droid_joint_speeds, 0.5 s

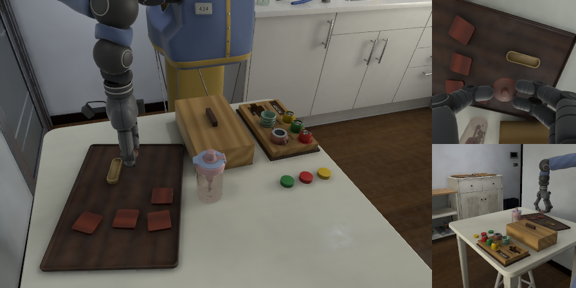R joints 124 53 -127 103 -77 17 -39, 744 -442 107, 0 0 -100, -99 10 0, 33, tips 0 -29 158, 15 28 160, -15 25 160. Torso joints 503. Camera 1389 -462 636, -73 29 -62, 34 94 3

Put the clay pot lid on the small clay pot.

[0.07, -0.27, 0.06, 0.16, 0.09, 0.14, 0.84, 0.88, 0.000, 0.000, 0.000, 0.000, 0.000, 0.000, 0.000, 0.000, 0.000, 0.000]
